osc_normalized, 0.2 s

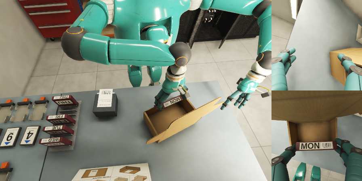R 476 -51 206, 17 3 -99, 16 -99 0, 98, tips 0 -59 146, 12 56 147, -12 56 147. L 547 250 123, 34 -38 -86, 2 -91 41, 114, tips 0 66 145, 12 -65 147, -12 -65 146. Base. Camera 690 -252 717, -52 12 -85, 27 96 -3

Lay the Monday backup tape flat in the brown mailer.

[0.033, 0.090, -0.049, -0.003, 0.010, 0.014, -0.32, 0.000, 0.000, 0.000, 0.000, 0.000, 0.000, 0.000, 0.000, 0.000, 0.000, 0.000, 0.000, 0.000, 0.000, 0.000, -0.81, 0.000, 0.000, 0.000, 0.000, 0.000, 0.000, 0.000, 0.000, 0.000, 0.000, 0.000, 0.000]
